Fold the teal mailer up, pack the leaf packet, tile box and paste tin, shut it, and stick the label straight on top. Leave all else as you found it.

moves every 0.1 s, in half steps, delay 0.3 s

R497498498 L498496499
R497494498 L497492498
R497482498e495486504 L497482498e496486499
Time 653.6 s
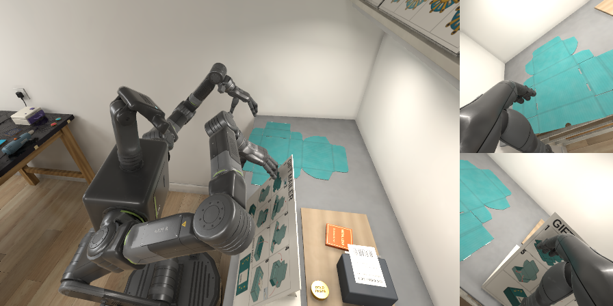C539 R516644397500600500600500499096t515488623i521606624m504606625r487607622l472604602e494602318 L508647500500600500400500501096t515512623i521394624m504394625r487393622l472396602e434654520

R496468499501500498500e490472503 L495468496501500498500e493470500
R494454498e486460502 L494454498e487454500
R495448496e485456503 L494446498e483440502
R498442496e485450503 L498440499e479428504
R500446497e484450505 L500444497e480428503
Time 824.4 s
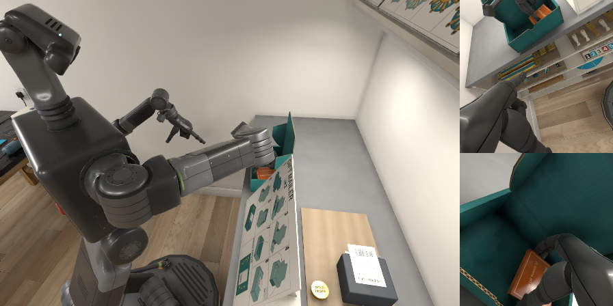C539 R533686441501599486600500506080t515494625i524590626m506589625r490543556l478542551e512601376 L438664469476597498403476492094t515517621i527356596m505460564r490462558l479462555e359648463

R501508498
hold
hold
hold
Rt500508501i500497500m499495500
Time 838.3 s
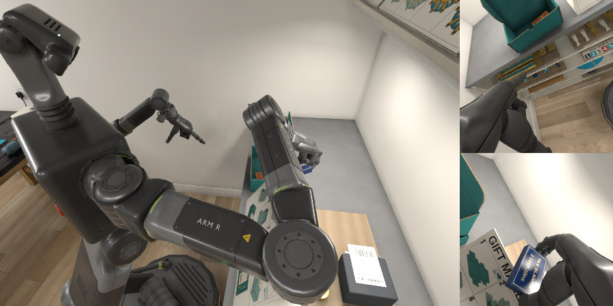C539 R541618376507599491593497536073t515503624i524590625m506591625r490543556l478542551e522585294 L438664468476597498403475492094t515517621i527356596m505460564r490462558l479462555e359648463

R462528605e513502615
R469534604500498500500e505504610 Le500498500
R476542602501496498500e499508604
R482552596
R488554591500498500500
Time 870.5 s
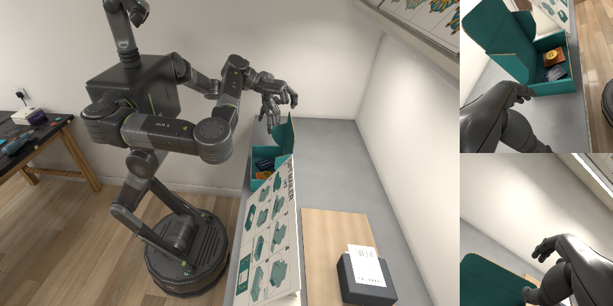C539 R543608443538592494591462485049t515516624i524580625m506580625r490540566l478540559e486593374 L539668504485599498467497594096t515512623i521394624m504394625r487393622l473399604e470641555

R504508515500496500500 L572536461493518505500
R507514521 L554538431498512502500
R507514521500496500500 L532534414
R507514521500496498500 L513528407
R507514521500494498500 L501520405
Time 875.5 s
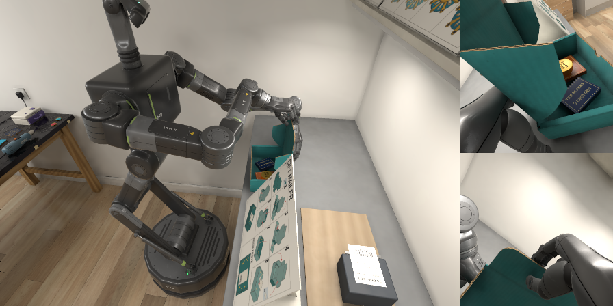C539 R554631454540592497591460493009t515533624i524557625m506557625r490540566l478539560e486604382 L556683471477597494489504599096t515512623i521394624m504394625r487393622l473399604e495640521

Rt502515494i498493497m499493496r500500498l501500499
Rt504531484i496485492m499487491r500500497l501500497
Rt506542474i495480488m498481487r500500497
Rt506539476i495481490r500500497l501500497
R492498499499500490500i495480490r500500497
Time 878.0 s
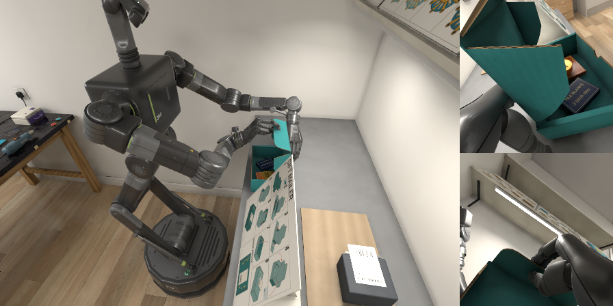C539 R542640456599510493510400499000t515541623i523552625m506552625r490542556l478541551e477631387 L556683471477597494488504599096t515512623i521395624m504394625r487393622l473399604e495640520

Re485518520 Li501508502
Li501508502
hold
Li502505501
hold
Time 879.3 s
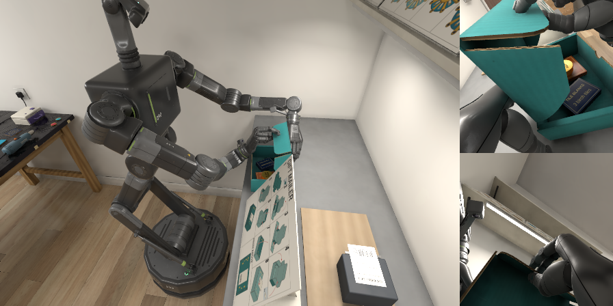C539 R542646456599488493488401501000t513539624i522552625m502552624r490542556l478541551e470641395 L556683470477597493488504599096t515512623i521402626m504394625r487393622l473398604e495640520

R488464496504500533500t500498500i500502500m501502500 Li501501500
R484466498502500529500t500493500i500508500m501508500r500499502l500499501
R476472499501500520500t500488501i500514500m501515500r500499504l500499503
R469476502502500514500t500484500i500517500m500517500l501497504 Li500498500
R465476501502500514500t500485500i500516500m500515500r500499506l501499505 Li500498499
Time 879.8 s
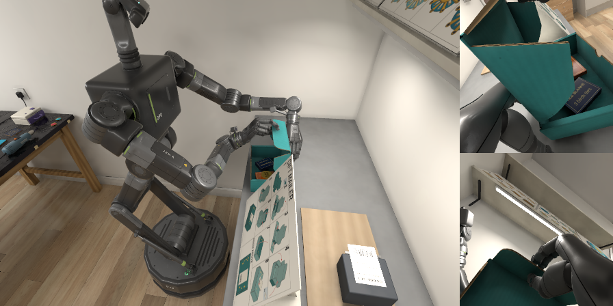C539 R540640456598517492517401499005t515536624i523556625m505556625r490542556l478541551e468642385 L556683471477597494489504599096t515512623i522406627m504394625r487393622l473398604e495640521

R469474502501500520500t500490500 Li500497499
R482474498502500529500r500499505l500500502 Li500492498
R496476497503500535500r500500502l500500502 Li499491498
R502476498505500539500i501500500r500500502e513488508
R504476499503500539500l500500502e516484512 Li500497499
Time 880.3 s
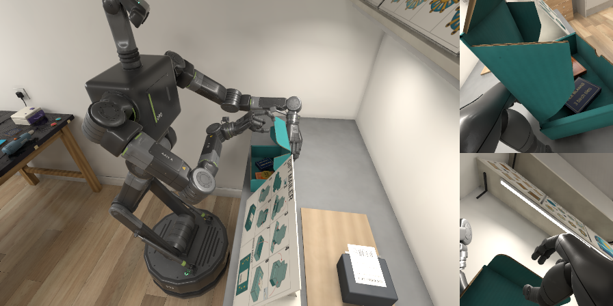C539 R533634456593536493536407497047t515516624i523578625m506578625r490540564l479539557e467643381 L556683471477597494489504599096t515512623i522401626m504394625r487393622l473398604e495640521

R504478499503500537500e518480513
R506480499503500537500e522474515
R508478497503500537500e524472517
R512480498503500539500e524470517
R514484498505500539500e528462516
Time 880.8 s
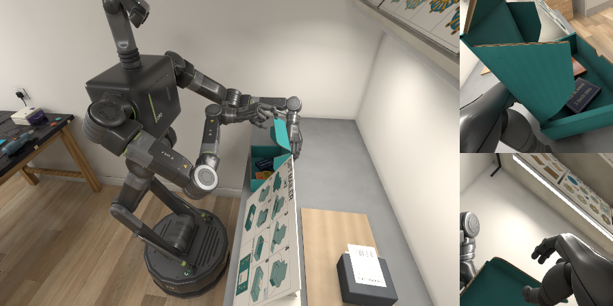C539 R534630456578562494562422495048t515516624i524578625m506578625r490540566l478539559e470640383 L556683471477597494489504599096t515512623i521394624m504394625r487393622l473398604e495640520

R519486497505500539500e533450511
R523486495503500537500e533444507
R527488496503500537500e531442506
R527490496503500539500e529440508
R527492496505500539500e527440508
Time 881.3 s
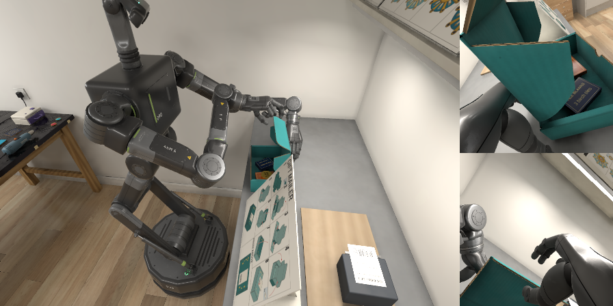C539 R538628456553585496585447493048t515516624i524578625m506578625r490540566l478539560e477631387 L556684471477597494489504599096t515512623i521394624m504394625r487393622l473398604e495640520

R531492496505500539500e525440510
R537496495503500537500e522440513
R543502494503500537500e520440519
R549508495503500535500e515442522
R555514494504500533500e514442530
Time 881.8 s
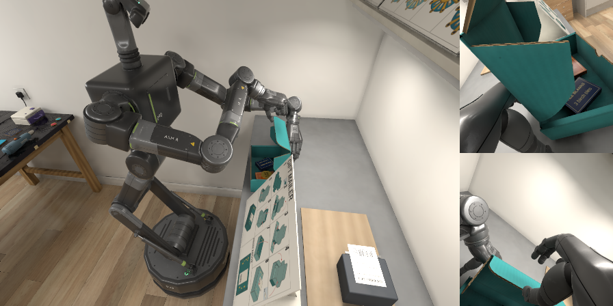C539 R545627455521598498597479492048t515516624i524578625m506578625r490540566l478539560e484616388 L556684471477597494489504599096t515512623i521394624m504394625r487393622l472398604e495640521

R549514495504500527500e510450532
R527508494
hold
hold
hold
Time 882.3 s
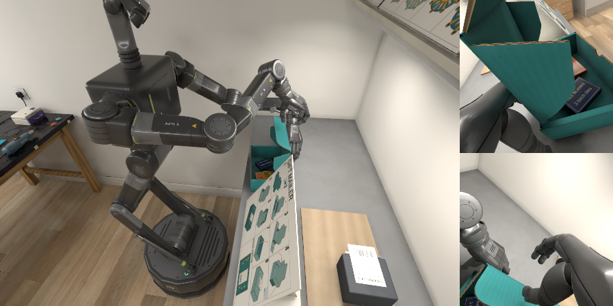C539 R557630455493600501599507492048t515516624i524578625m506578625r490540566l478539560e488601395 L556684471477597494489504599096t515512623i521394624m504394625r487393622l472398604e495640521

R498498498500500500500
R496500499
R488506500
R478514501500498500500e500502486
R476518501e499502482
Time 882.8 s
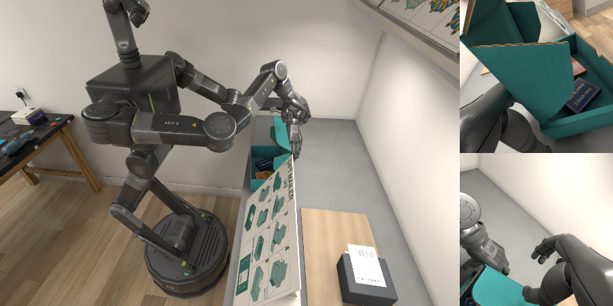C539 R557630454493600501599507492048t515516624i524578625m506578625r490540566l478539560e488601395 L556683471477597494489504599096t515512623i521394624m504394625r487393622l472398604e495640521

R474518500500498500500e499502482
R465516501e499500480
R459516502e498492471
R455516502e500488474
R455518502e499488476
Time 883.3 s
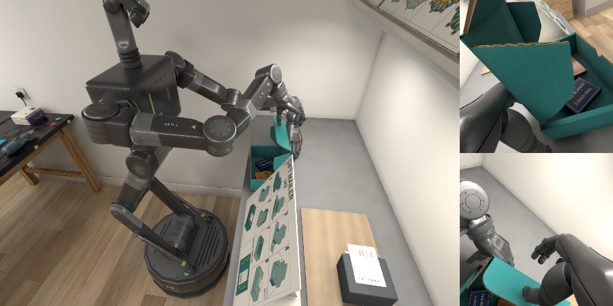C539 R552634455493600501600507494048t515516624i524578625m506578625r490540566l478539560e488602392 L556683471477597494489504599096t515512623i521394624m504394625r487393622l472398604e495640521

R455520502e499486478
R458522500e499494482
R458524500t500498500e496516487
R458528500500500500500t500498501
R459528502500500498500
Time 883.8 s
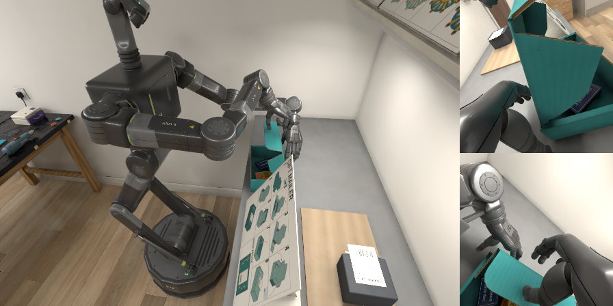C539 R541639456493600501600507494047t515517624i524578625m506578625r490540566l478539560e487599385 L556683471477597494489504599096t515512623i521394624m504394625r487393622l472398604e495640521

R462532501t500498501
R464532501499500496500t501499500
R465534501499500494500i499500501m501500501
R467532502499500490500
R474532500498500484500t500504499i500498500m500499500
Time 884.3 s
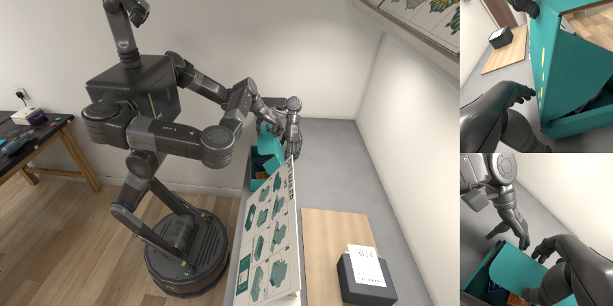C539 R532646456494600501600506494050t515514625i524579625m506578625r490540566l478539560e486604382 L556683471477597494489504599096t515512623i521394624m504394625r487393622l472398604e495640521

R482530500498500473500t500509499i500496499m500496499r500500498l501500499
R492528499498500469500r500500497l501500498
R498526498498500471500t500508500i500497500r500500497l501500497e496514497
R505526497499500480500t501508499i500497500m500498500r500500497e496512497
R509526495500500486500m500497500r500500497l500500498e496512499
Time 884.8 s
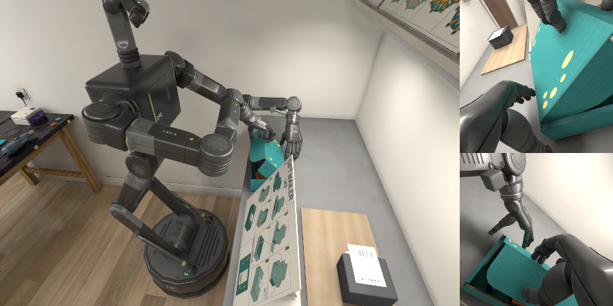C539 R526654457510600499599490494046t515515624i523577625m507577625r490540565l479539559e485609380 L556683471477597494489504599096t515512623i521394624m504394625r487393622l472398604e495640521

R511522495t501506499m500498500r500500497l500501498
R509512495498500498500t500504500i500499500m500499500r500501498
R505506497t500503500i500501500m500500501
Rt500503500m500501501r500501500
Rt500502500r500500501l500500501
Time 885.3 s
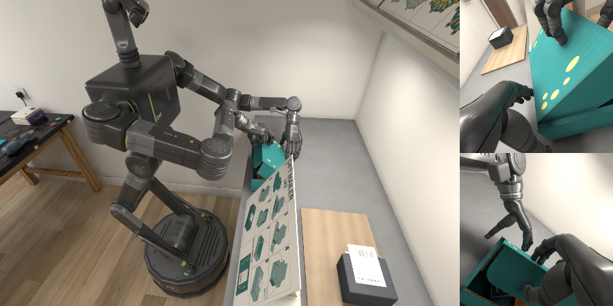C539 R528660457523597499597477494043t515517624i524574625m507575624r490540561l479540555e484612379 L556683471477597494489504599096t515512623i521394624m504394625r487393622l472398604e495640520

hold
R506506497501500504500t500501500
R512514498500502512500t500500499r500500499l500500499
R515518496502502516500t500499500i500501500m500501500
R513520496500500514500i500502500m500502500
R509520495501500504500t501501500i500503500m500503500
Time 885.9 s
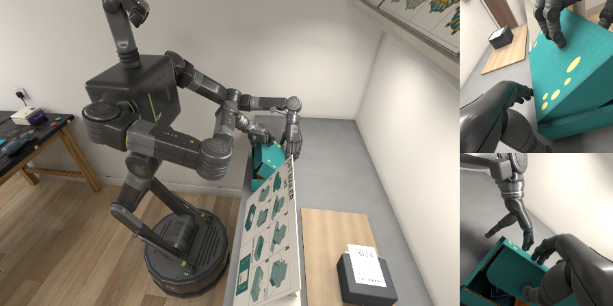C539 R528661457522598499597478494045t515515624i524576625m507576625r490541561l479540555e484613380 L556683471477597494489504599096t515512623i521394624m504394625r487393622l472398604e495640520

R503520496499500494500t501501500i500505500m500505500 Li501500500
R494522497498502484500i500505500m500506500r500500502l500500502
R490522499497500477500m500504500r500499503
R488520498500500474500t500505500 Li501500500
R486516498500500474500t500506500r500500502l500500502e495514503
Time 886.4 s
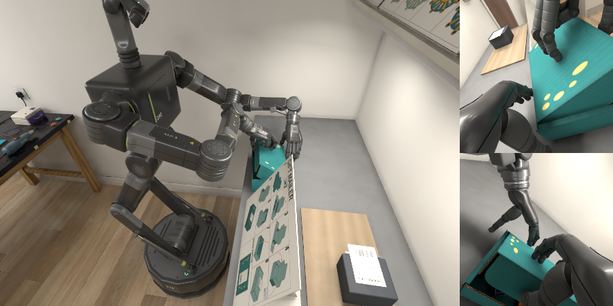C539 R530666457514599499599486494057t515507624i524579625m507580625r491540560l478540554e483615380 L556683471477597494489504599096t515512623i520394624m504394625r487393622l472398604e495640520

R484514498499500476500r500500502
R480512499497500477500t501507501l500500502 Li502500500
R484510498499502494500r499500502l501499502
R490504499500502516500
R496502497502500533500m499499500 Li502499500
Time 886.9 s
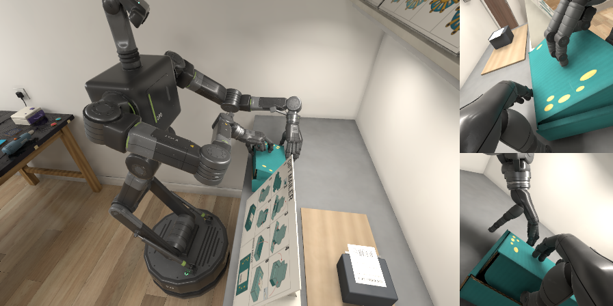C539 R527670457533594499594467494060t515508624i524582625m507583625r491540564l478540558e482619381 L556683470477597494488504599096t515512623i520395624m504394625r487393622l472398603e495640520

R496506497502500541500t500502500
R498510498502500543500t500499500i500500501m499497500e504488499
R501508496502500541500t499497499e506486503 Li501499500
R502508498504500533500
R500510498503500525500m500497500
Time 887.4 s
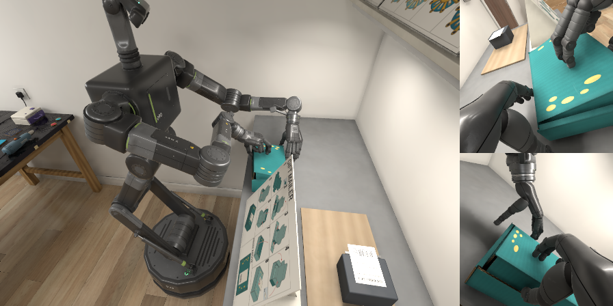C539 R524672457520598499598480494055t516514625i524583625m506585625r490540566l479539560e481620380 L556683471477597494488504599096t515512623i522394624m504394625r487393622l472398603e495640521

R498512500502500514500t500499500i500499499
R498510500m501500500 Li500499500
Rm500501500
Rm500502500
R496498499i500498500
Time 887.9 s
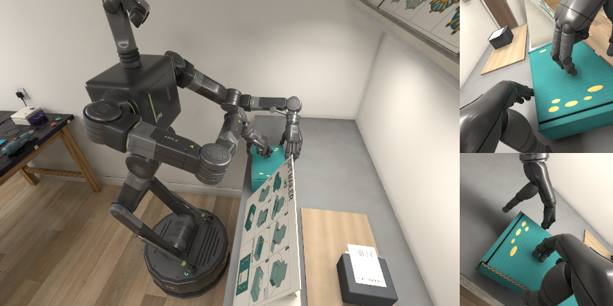C539 R524675457494600500600506494057t515511624i524584626m506582625r490540566l479539560e482619381 L556683471477597494489504599096t515512623i522394624m504394625r487393622l472398603e495640521

R496490499500500498500 Li499500500
R496482499499500496500m500502501
R496474497499500494500
R494460499498500484500i500501500m500499500
R492444499498500471500e507478493
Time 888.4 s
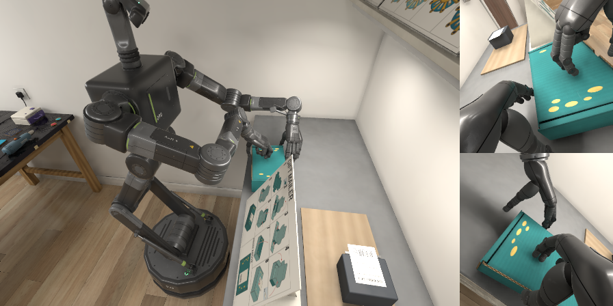C539 R524675457494600501600506494057t515510624i524582625m506583625r490540566l479539560e482619381 L556684471477597494489504599096t515512623i521394624m504394625r487393622l472398603e495640521

R492452499500500474500e507478495
hold
hold
hold
hold
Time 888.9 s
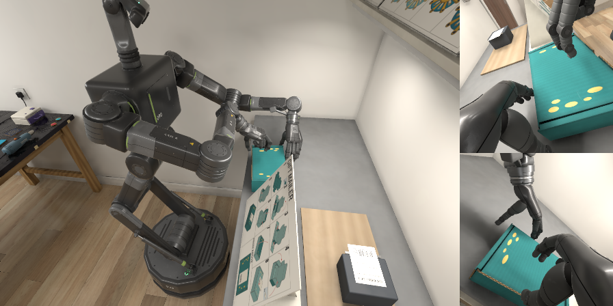C539 R523665457510599500599490494057t515510624i524583625m506583625r490540566l479539560e483615380 L556683471477597494489504599096t515512623i521394624m504394625r487393622l472398603e495640521

hold
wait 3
Li499500500m499513500r500505501
Li497500500m500540490r500529499l501513505
Li495501500m501555468r502560477l504544501
Lm502543454r503557451l507560476
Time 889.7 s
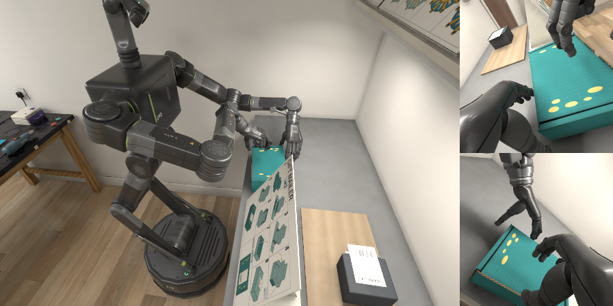C539 R523665457510599500599490494057t515510624i524583625m506582625r490540566l479539560e483615380 L556683471477597494489504599096t515512623i521394624m504395625r487393622l472398603e495640521

Li498500500m501520462r499529452l505544452
Lr500505472l502515461
Lm501501494r500500489l500499480
Lr501500496l500498495
R497488494t500505500i500495500m500496500 L502492502t500491501i500504501r501500498l500500497
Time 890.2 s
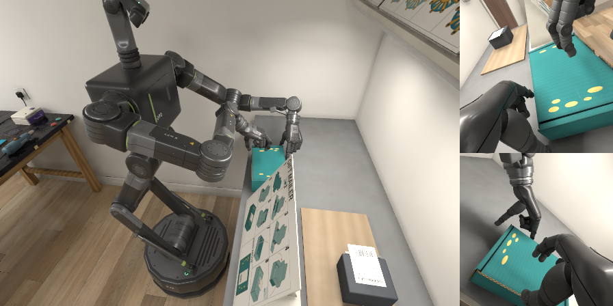C539 R523665457510599500599490494057t515510624i524583625m506582625r490540566l479539560e483615380 L556683471477597494489504599072t515512623i516394624m506456577r489460573l479463571e495640521

R494462483498498500500t500511500i500489500m500490500 L515482510500498500500t500486501i499510501r501500499
R492440467498496500500t500512500i500488500m500488500 L526464516500496500500t500486501i499511501
R493432449496490501500t500511500i500489500m500488500 L532444519500496500500t500488500i500513500
R493436430495484503500t500510500i500489500m500488500 L529432506499496496500t500487500i500513500
R495438421494478503500t500509500i500491500m500495500e481450417 L524434471496494485500t500487500i500513500
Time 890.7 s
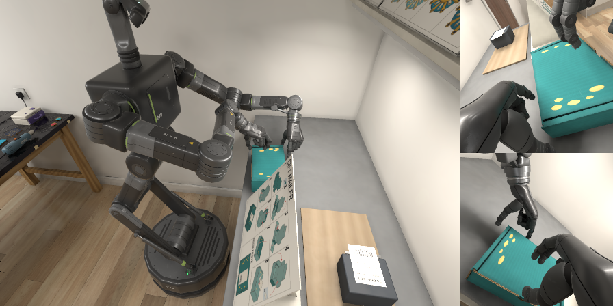C539 R523661455510599499599490495043t515518624i524575625m506575625r490540566l479539560e483613378 L558681472477597493488504599056t515501624i515403625m507457574r490460566l478461560e496639520

R495440419494476503500t500503500i500496500m500495500e474448414 L518448432493494477500t500488500i500513500
R493440416492476503500t500503500i500497500e466450412 L511466403492492471500t500490500i500512500
R493442416494476503500i500499500m500498499e459456420 L507480390492490469500t500500499i500503500
R493444416494476503500t501514496i499493498m500493497r500501498l500500499e451458418 L506486386491490466500t501487497i502515497m500500498r500500498l501499498
R495442417492476503500t500502500i500499500m500499500r500501500l501500500 L508486386491490464500t500499500i500503500m499500500r499500500l501500499
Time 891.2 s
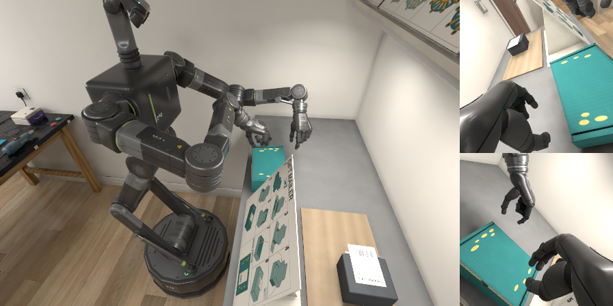C539 R522645437509600496599492511018t515530624i524562625m506562626r490540566l479539560e480602360 L566668465488599489484509598027t515482625i515423625m507457574r490460566l478461560e499635519

R495442417492476503500t501509497i499496499m500496499r500501499l500500499 L508486386491490464500t500498501m500500501
R496450429494480503500t499495501i500503501m500503501r500500501l500500501 L508488386491490466500t501491498i501509498m500499500r500500499
R496470459t500496501 L507488388491490466500t500501500i500499500m500500501r500500501e492514453
Rm500503501 L506490402490492470500t499503501r500500501e498504467
Rt500498501 L502492444495494481500m500500501r500500501e502500486
